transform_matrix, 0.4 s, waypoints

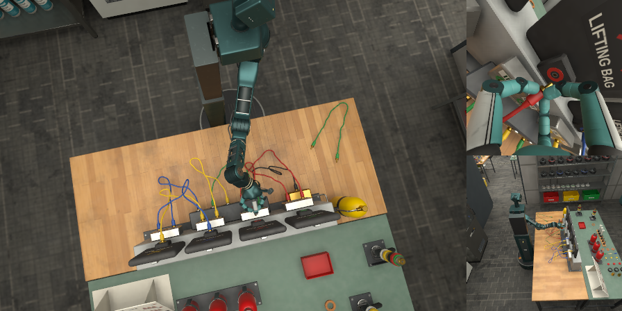R -40 -672 254, 0 -87 -50, -86 -25 44, 12, tips 0 -18 137, 6 4 130, -15 9 137. Base. Camera -122 -563 1482, 3 14 -99, 98 -22 0
matrix: 0.507 -0.862 0.001 -0.040 -0.431 -0.255 -0.866 -0.672 0.746 0.438 -0.501 0.254; gripper: 0.012; thumb: 0.000 -0.018 0.137; index: 0.006 0.004 0.130; middle: -0.015 0.009 0.137
base: 0.000 0.000 0.000

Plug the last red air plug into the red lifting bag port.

matrix: 0.501 -0.865 0.006 -0.032 -0.430 -0.255 -0.866 -0.667 0.751 0.431 -0.500 0.264; gripper: 0.000; thumb: 0.000 -0.010 0.132; index: 0.007 0.006 0.132; middle: -0.007 0.003 0.130
